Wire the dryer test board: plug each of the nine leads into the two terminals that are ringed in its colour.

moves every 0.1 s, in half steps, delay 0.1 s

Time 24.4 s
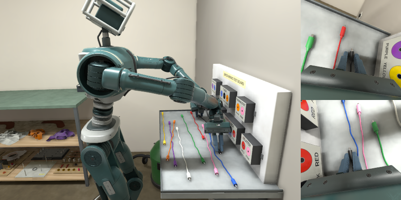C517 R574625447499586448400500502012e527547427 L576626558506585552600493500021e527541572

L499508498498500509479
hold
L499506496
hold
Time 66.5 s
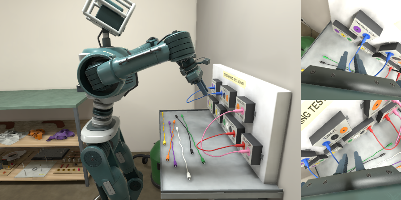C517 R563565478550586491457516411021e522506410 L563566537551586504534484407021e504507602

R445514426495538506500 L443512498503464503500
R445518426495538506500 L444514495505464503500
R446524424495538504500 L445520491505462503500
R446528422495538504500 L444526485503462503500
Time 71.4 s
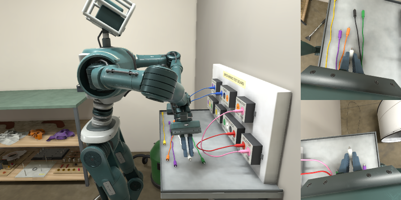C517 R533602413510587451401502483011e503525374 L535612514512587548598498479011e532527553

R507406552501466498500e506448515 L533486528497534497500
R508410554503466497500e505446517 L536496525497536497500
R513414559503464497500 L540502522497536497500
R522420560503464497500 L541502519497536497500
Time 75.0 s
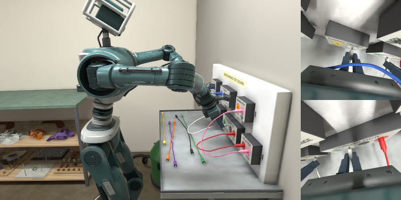C517 R584603469552584515496520402011e522529399 L583604504550584480497479402011e527521573

R530496497 L529498500501500496500
R532496497 L532498501
R532496497500500494500 L532498501
R535496498 L534498501
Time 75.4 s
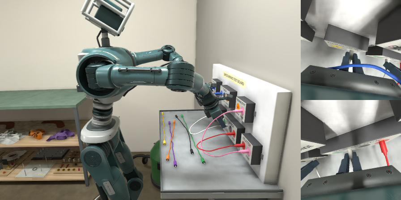C517 R585603469551585515497520402011e522529400 L585604504550584481496480402011e527522572

L532498501498498494500
hold
hold
R513500500501502496500 L513500500499498496500
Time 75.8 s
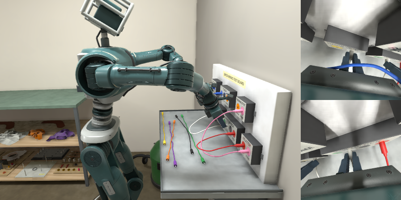C517 R586603469551585515497520402011e523529400 L586604504550584480496480402011e527522572

R496500501501502498500 L498500499499498498500
R492500502 L493502498
R492500502500500500500
hold
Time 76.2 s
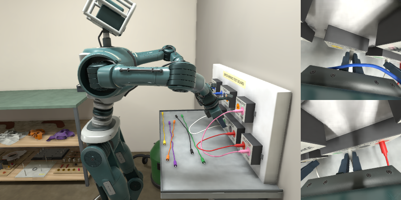C517 R586603469552584515496520402011e522529399 L586604504551584481497479402011e527521573

hold
R497502503500498500510 L498500499501502502510
hold
R496500501501500502500
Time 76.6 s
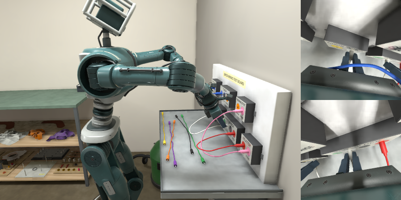C517 R585603469553584515497520402015e522529400 L585604504551584481496480402020e527521573

R496496499 L496498501
R484488496 L484490503500498500500
R469480493500502500500 L466482506500496500500
R451474481498510501500 L438478508500488500500
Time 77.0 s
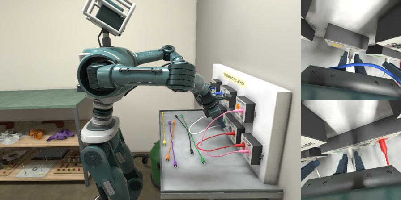C517 R584602469552584515496520402021e522528399 L584604504550584481497480402021e527521573

R437474470497520503500 L415480510501478502500
R437478464497528503500 L405490511503468503500
R442486459497534503500 L406498513503464503500e502492491
R448490459495536504500 L410504514503462503500
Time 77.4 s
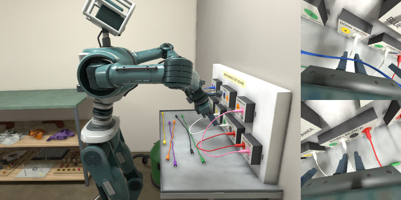C517 R572597464552585508484518403021e519525393 L568600507551585489511481403021e525518577

R449492461495536506500e494486493 L416504518505460503500
R450494465495536506500 L418506520506460505500
R452496464495536504500 L419506524504460505500
R454498470495536504500 L423508529504460505500
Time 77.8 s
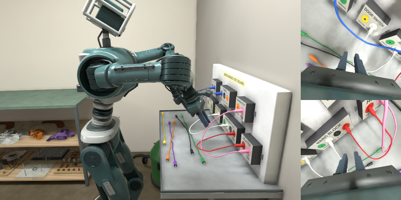C517 R561595455550586492459515410021e517523391 L550600510550586506538484409021e526518573

R455500476495534504500 L427510534503462503500
R456504484495534506500 L428512540503462503500
R457504488495536506500 L432512547503460503500
R461506495495536504500 L439512555504460505500e498514507
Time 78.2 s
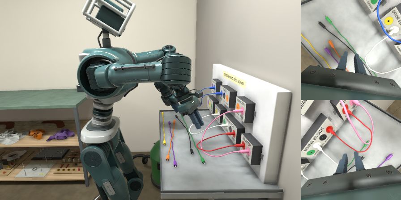C517 R552595450544587478437511423021e518523392 L534602517544587521562488423021e528522571

R465506502495536504504 L443516562506460505504
R467510508497534503500 L453522566506462505500
R467512510497534503500 L462530569504462505500
R468514513495536504500 L477530571503460503500
